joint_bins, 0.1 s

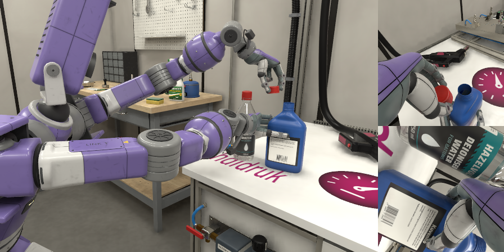R joints 123 -16 -84 45 15 -29 -14, 749 248 126, 98 -7 -18, 7 100 0, 60, tips 15 6 125, 21 82 125, 4 81 125, -13 80 121. L joints 147 37 -75 57 70 -81 52, 719 279 265, 22 -27 -94, -88 -47 -7, 31, tips 16 -22 124, 24 -68 125, 7 -70 125, -11 -43 56. Torso joints 266. Camera 465 -666 393, -2 96 -26, 100 2 0

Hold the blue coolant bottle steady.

128 128 128 128 128 128 128 120 128 128 128 128 128 128 128 128 128 128 128 128 128 128 128 128 128 128 128 42 128 128 128 128 128 128 128 128 128 128 128 128 128
